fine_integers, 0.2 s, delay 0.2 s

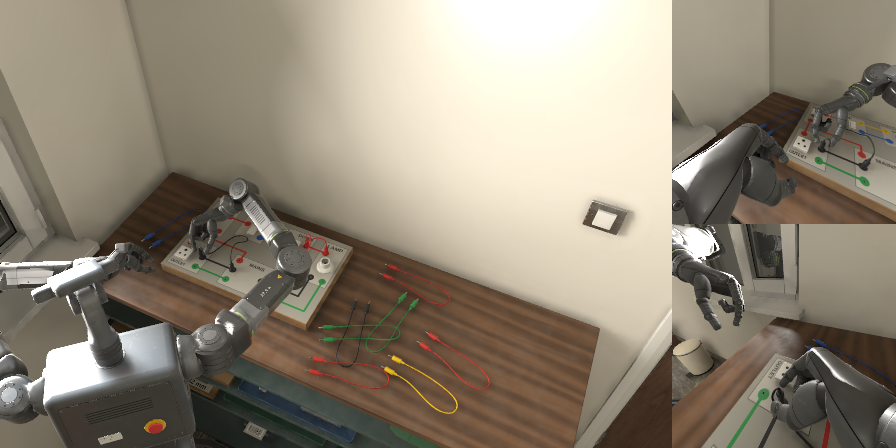R 503 -248 914, -54 34 -77, 54 84 0, 11, tips 15 28 124, 15 65 126, 6 44 74, -10 40 66, -21 39 60. L 426 -104 980, 0 -65 -76, -100 0 0, 12, tips 15 -28 125, 15 -65 126, 7 -44 74, -10 -40 66, -22 -39 60. Base. Camera -786 -246 2364, 64 -22 -74, -30 -95 2
50309,-24825,91417,-6884,-23613,-2456,1145,1515,2794,12419,1526,6516,12581,638,4360,7392,-984,3999,6585,-2105,3892,5955,42615,-10389,97997,18146,-18152,6648,1173,1495,-2772,12460,1512,-6509,12592,669,-4381,7397,-999,-4034,6605,-2159,-3905,5989,0,0,0

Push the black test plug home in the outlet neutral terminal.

50312,-24722,91392,-6889,-23608,-2454,335,1515,3294,12419,1626,5816,12481,649,4363,7313,-973,4009,6541,-2158,3887,5971,42612,-10410,97995,18148,-18153,6648,1130,1520,-2769,12467,1500,-6544,12597,648,-4336,7356,-1004,-4059,6535,-2139,-3906,6001,-1,2,-1
